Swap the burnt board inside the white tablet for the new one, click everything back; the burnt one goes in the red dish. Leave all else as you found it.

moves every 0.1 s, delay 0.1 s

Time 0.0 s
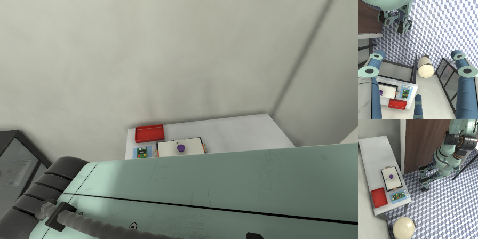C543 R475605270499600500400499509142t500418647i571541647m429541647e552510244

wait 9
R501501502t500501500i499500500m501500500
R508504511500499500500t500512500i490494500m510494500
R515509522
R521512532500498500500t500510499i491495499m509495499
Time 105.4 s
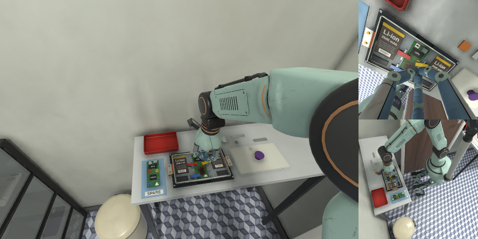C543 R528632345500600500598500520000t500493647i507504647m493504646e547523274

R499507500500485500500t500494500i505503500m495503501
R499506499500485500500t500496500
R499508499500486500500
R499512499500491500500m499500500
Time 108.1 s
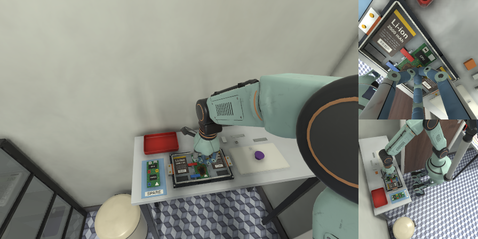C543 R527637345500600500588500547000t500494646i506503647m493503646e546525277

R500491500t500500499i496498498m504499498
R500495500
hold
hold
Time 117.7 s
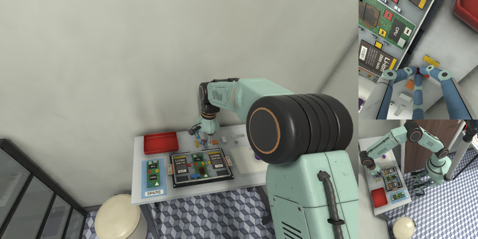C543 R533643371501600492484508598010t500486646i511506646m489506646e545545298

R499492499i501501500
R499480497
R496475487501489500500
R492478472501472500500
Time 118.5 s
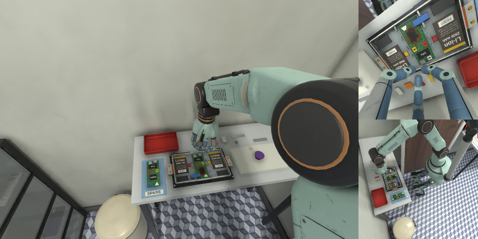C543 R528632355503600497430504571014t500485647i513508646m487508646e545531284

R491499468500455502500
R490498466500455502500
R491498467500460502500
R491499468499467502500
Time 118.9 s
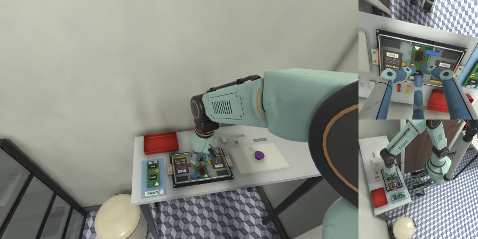C543 R523632341502600500401502511014t500485647i513508646m487508646e546522273

R493499477499479502500
R497499491500492501500
hold
R500500501499500500500
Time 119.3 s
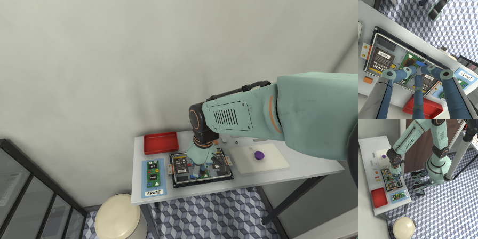C543 R521632333500600501401500484014t500485647i513508646m487508646e547519266

hold
R500501500
R502507499
R503517499500501500500
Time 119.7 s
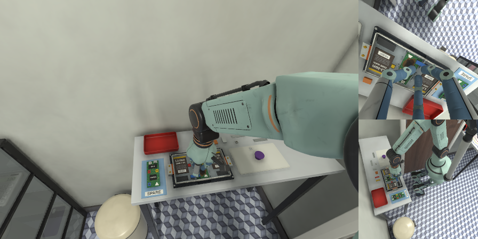C543 R521632333500600500401500485014t500485647i513508646m487508646e547519267

R503521499
R502520499
R501513499
hold
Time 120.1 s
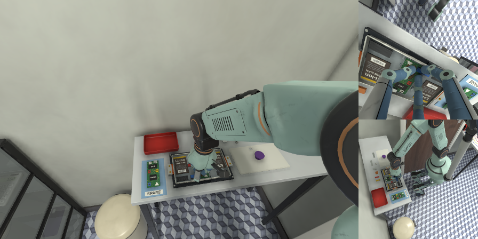C543 R522640332500600500401500485013t500485647i512508646m487508646e546521271

hold
Ri503500502
Rt500501500
Rt500505500i499498501m504498500
Rt500505500i498498501
Rt500505500i497497501m504498500
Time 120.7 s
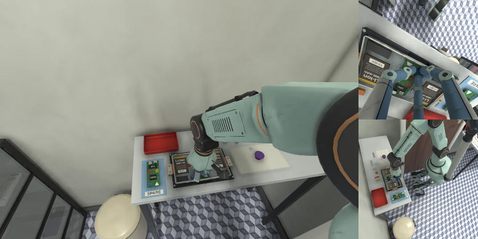C543 R522641332500600500401500485010t500487647i510507646m488507646e545521271

Rt500505500i501500500m500499500
Rt500505500
Rt500502499i495497498m505497498
Rt500504497i491494496m509496496
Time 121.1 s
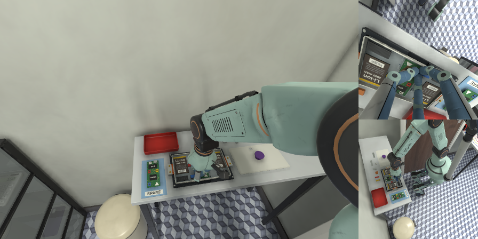C543 R522641332500600500401500485004t500493647i510506646m489506647e545521271

Ri492495496m508496496
Rt500505498i491495496m508496496
R500499501t500505497i490495495m509495495
R500498501t500506496i489494494m511495494
R500498501t500506496i488493493m512494493
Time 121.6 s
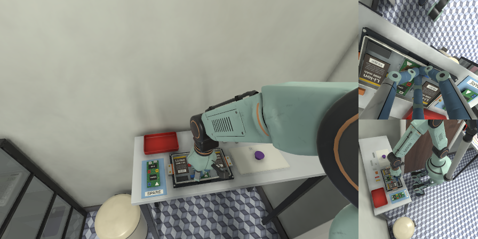C543 R522641332500600500401500485001t500495646i508505647m491505646e546521271

R500496500t500507496i487493492
R501495500i486492491m513493492
R501494500t500508496
R500493501
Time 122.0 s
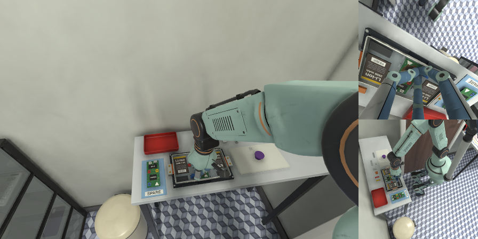C543 R522639332500600500401500485000t500495645i508504646m492504646e546521270

R500490500
R500488500
R500491500t500501499i495498497m505498498
Ri495498498m504499499
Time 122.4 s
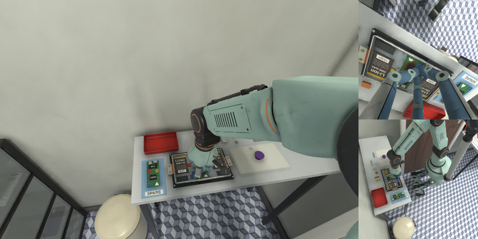C543 R522635333500600500401500485000t500495645i508504646m492504646e546520268

Rt500500499i496498498m504499498
Rt500501499i496498498
hold
R500500501500501500500t500502499
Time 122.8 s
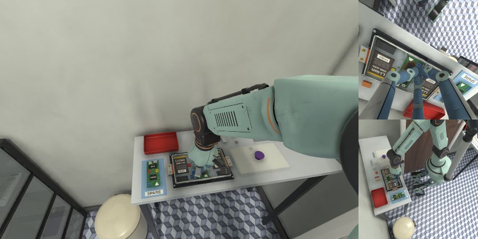C543 R522634333500600500401500485000t500493646i508504646m492504646e547519268

R498499510500511499500
R495499521500523498500t500501501i499500500m500501500
R494500526500532498500t500501499i496498497m504499498
R494500526500538498500i495498498m504498498
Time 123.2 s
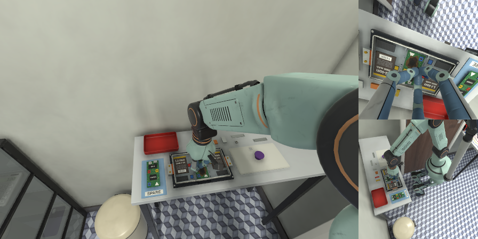C543 R521634339502600500400502509001t500493646i508504647m491505646e545521271

R495500524500540498500t500502499i495497498
R495500524500541498500m504498498
R496500524499540498500
R495500524498540498500
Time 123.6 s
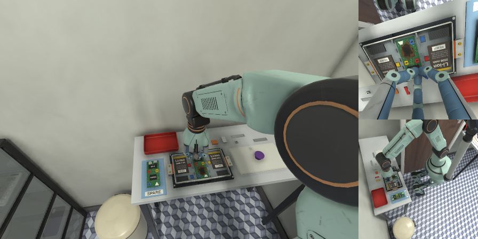C543 R519634350504600497424505565000t500493646i507504647m492504646e542527279

R495500525498540498500
R495501528499540499500
R494508530500530499500
R494517532500521500500
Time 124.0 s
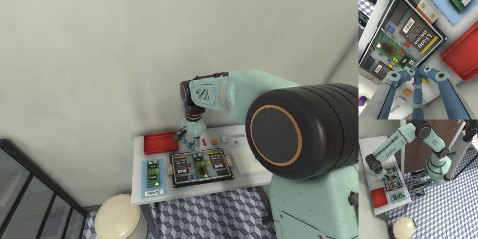C543 R517634361502600492473508596000t500493646i507504647m492504646e539536289

R496521522500510500500
R498520508500503500500
R499513501
hold
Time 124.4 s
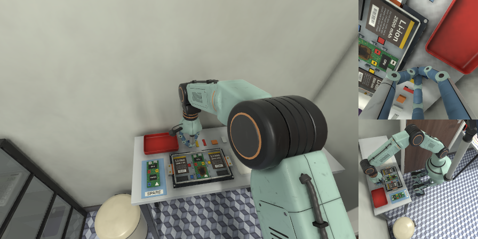C543 R515643369501600491486509599000t500493646i507504647m492504646e537546298

hold
hold
Rt500500499i497499498m503499499
Rt500497500i501501499m500501500
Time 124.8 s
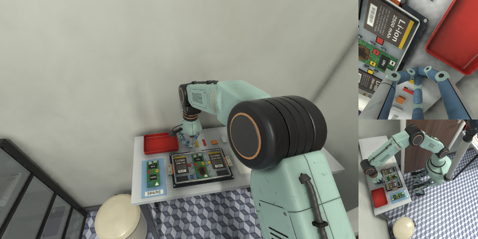C543 R515643369501600491486509599000t500493646i507504647m492504646e537546298

Rt500494501i505503500m497503501
Rt500494501m496503501
Ri504503501m496503501
hold
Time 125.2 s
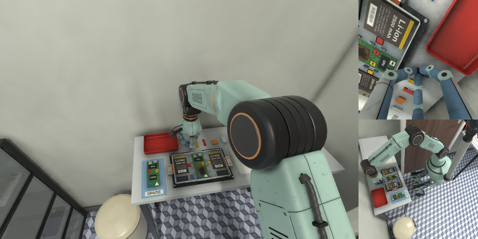C543 R515643369501600491486509599010t500487647i511506646m489506647e537546298

hold
R500500500500499500500
R500492500500496500500
R500482499501491500500
R502479497501479501500
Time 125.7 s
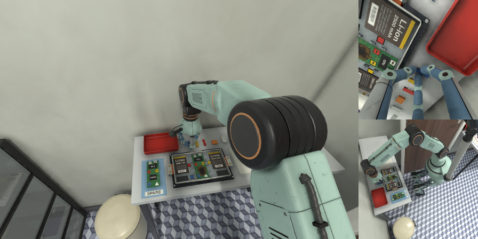C543 R515642369502600491483509598013t500486647i512507647m487507647e537546297

R503482496501468501500
R504486494502462501500
R505489492502461501500
R506491490501460502500
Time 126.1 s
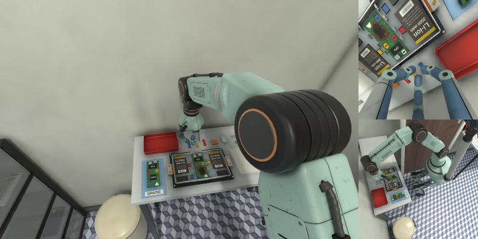C543 R516634367503600495444506582013t500486647i512507647m487507647e538540293

R507494490501460502500
R508496489501460502500
R508497487500461502500
R508498486500462502500
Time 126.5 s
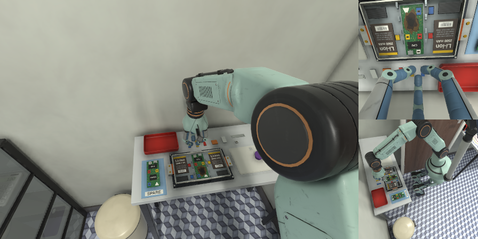C543 R519631362502600499406502535013t500486647i512507647m487507647e541533287

R509498486500465502500
R507499489500477501500
R503500496500491500500
hold
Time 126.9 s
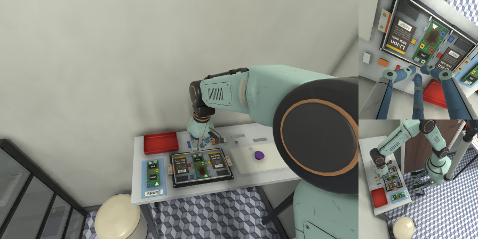C543 R522630357500600501401500487013t500486647i512507647m487507647e544529282

R500500500
hold
R502509498
R505520496500499500500
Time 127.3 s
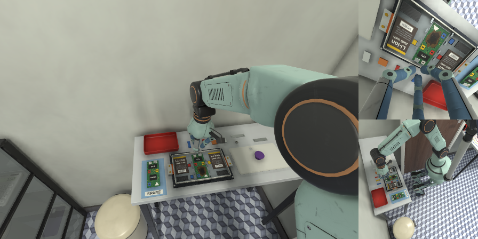C543 R523630357500600500401500486013t500486647i512507647m487507647e544529282

R505524497
R502520498
R500513499
hold
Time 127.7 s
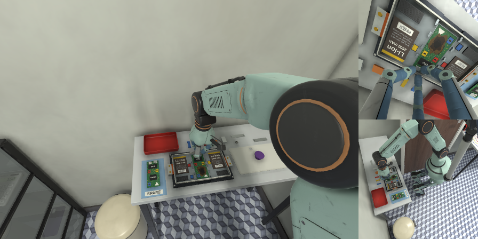C543 R524639355500600500401500485013t500486647i512507647m487507647e544531284

hold
hold
Rt500506500i495497500m503498501
R501503499499500500500
Rt500506500i495497500m504498501
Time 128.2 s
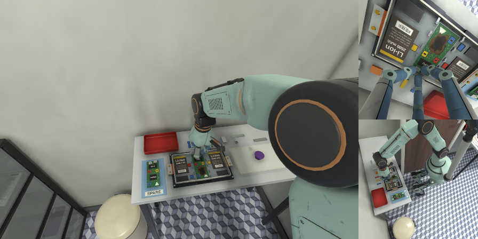C543 R524639356500600501401500485010t500487647i512507647m488506646e544531284

Rt500506499i495497499m504498500
Rt500501500i495497499m504498500
R500500500t500502499i497498498m503498498
R500499500t500506496i492495495m508496495
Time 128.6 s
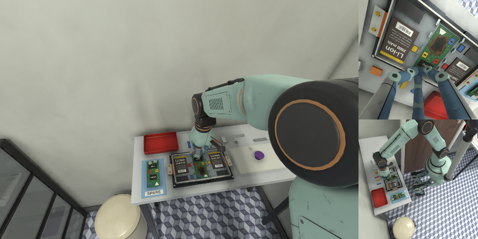C543 R524640355500600500401500485001t500492647i507504648m492504647e544531284

R500496501t500511494i487492491m512493491
R500492500t500509495i489493493m510494493
R500490500m510494494
R500488500
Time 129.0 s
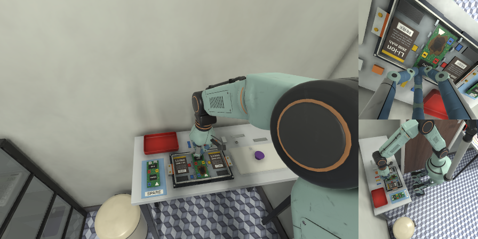C543 R524637355500600500401500485001t500492647i507504647m492504647e544530284

R499487500
R499489500
hold
hold
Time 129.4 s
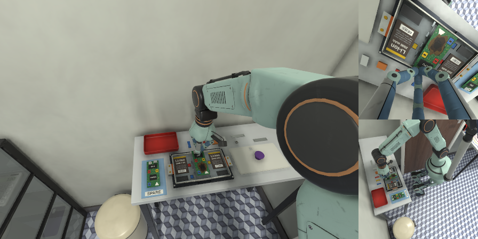C543 R524633355500600500401500485001t500492647i507504647m492504647e544529282

hold
R489499506500513500500
R478498512500527500500
R474499513500534500500
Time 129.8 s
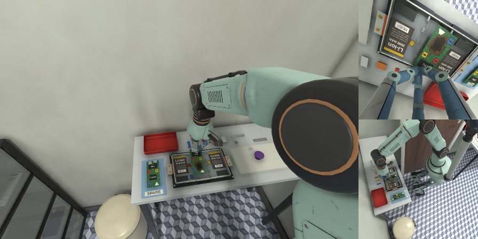C543 R521632357500600500400500498001t500492647i507504647m492504647e543529283

R475499512500538500500t500510495i487492492m512493493
R476499512500541500500t500511494i486492490m513492491
R478499511500540500500t500512494i485491490m514492491
R479499511501540500500
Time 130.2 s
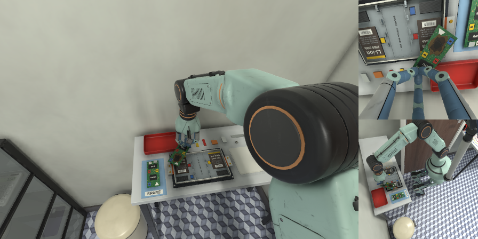C543 R510632363500600500416500554001t500492647i507504647m492504647e538534287

R478498512501541500500
R475498513500540500500
R473499514500538500500
R472499514500528500500
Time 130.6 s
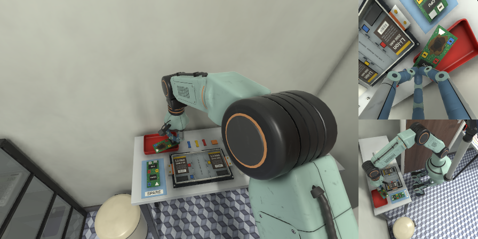C543 R500631368500600500462500592001t500492647i507504647m492504647e533540292

R475499512501516500500
R485499507t500510494i487492491m512493492
R496500502500502501500t500508495i489494493m510494494
hold
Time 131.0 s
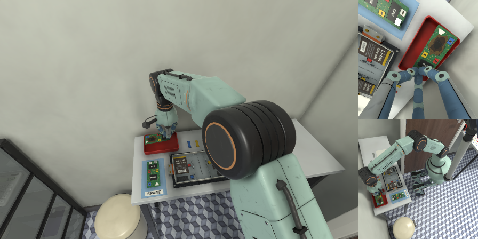C543 R491631372501600500482500598001t500492647i507505647m492504647e527548296

hold
R502512499499502501500
R504523498498504502500
R504525499498503502500
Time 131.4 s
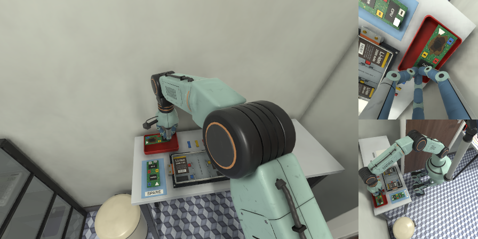C543 R492634372499600499485501599001t500492646i507505647m492504647e527548296

R502519500499501502500
R500510500
hold
hold
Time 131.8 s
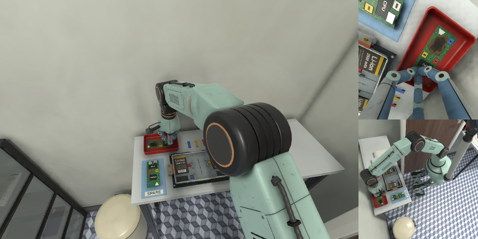C543 R492641372497600497487502599001t500492647i507504647m492504647e528550298

hold
Rt500505497i493496495m507496496
Rt500499499i500500498m500500498
Rt500495500i504502500m496502500
Rt500494500i505503500m495503500
hold
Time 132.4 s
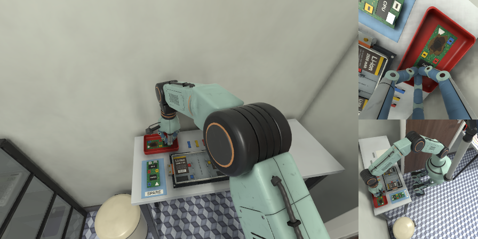C543 R492641372497600497487502599003t500490646i508505646m492504646e528550298

hold
hold
R500498499
R499489498500498499500
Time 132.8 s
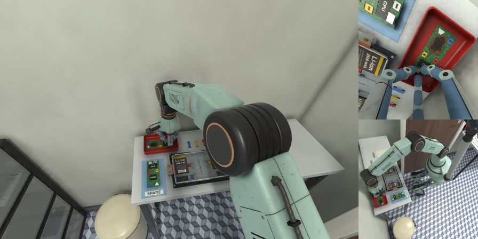C543 R492641372497600497487502599012t500486646i512507647m487507646e528550298

R497479495500494499500
R492479488500479500500
R488485482500465500500
R487491480501458499500
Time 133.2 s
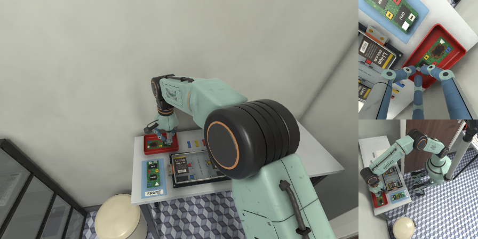C543 R490633368498600497465502594013t500486646i512507647m487507646e527547295

R488497480501457500500
R488499481500457500500
R488499482501457500500
R488498481501458500500
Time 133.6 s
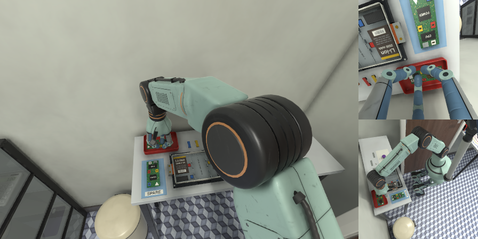C543 R484632359500600498415501553013t500486646i512507647m487507646e526541290

R488498480501458501500
R487498479500462501500
R487499480500469500500
R492500488500482500500
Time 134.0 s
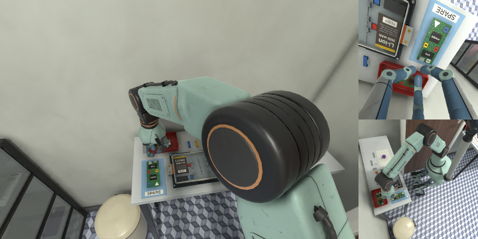C543 R479631350500600500400500495013t500486646i512507647m487507646e525537285

R498500496500494500500
hold
hold
R501511498
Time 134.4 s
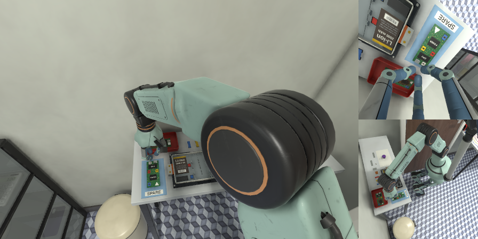C543 R477631348500600500401500484013t500486646i512507647m487507646e524535283

R503521497
R503522497
R502517498
R501510499
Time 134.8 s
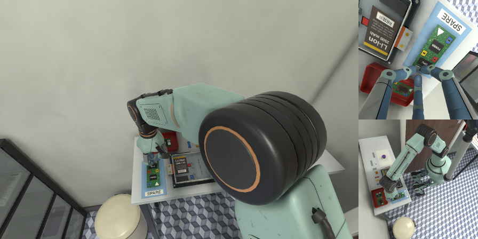C543 R478639347500600500401500484013t500486646i512507647m487507646e524537284

R500503500
hold
hold
Rt500504500i496498500m504498500
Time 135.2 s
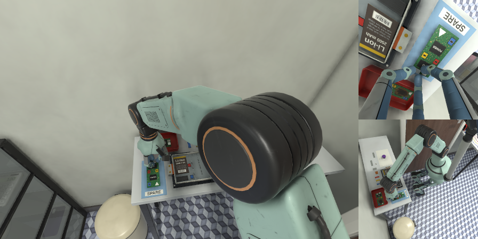C543 R478640347500600500401500485013t500486646i512507647m487507646e524537285

hold
Rt500504500i496497500m504498500
Rt500499500i495497500m501500500
Rt500502499i497498498m503498498
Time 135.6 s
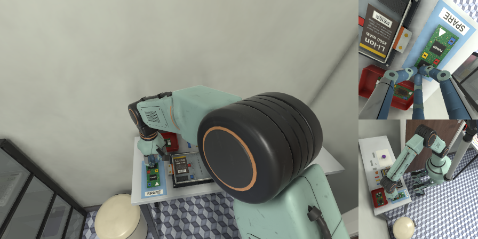C543 R478640347500600500401500485005t500489646i509505647m490505647e524537285

Rt500507497i492495495m509495495
R500500500t500508497i491495494m510495495
R500498500m510495495
R500496500
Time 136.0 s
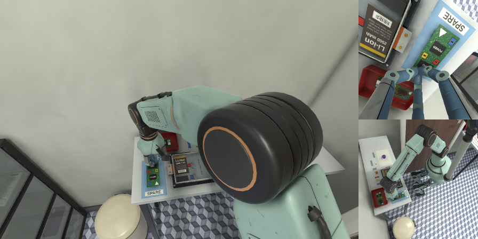C543 R478640347500600500401500485001t500492646i508503646m491504646e524537285

R500494501t500506497
R505491501
R513487502
R526487504
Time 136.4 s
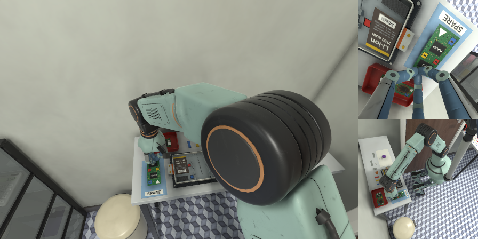C543 R480637347500600500401500484001t500492646i508503646m491504646e525536284

R540493507
R550498509
R554500510
R553500510i490495494m511495494
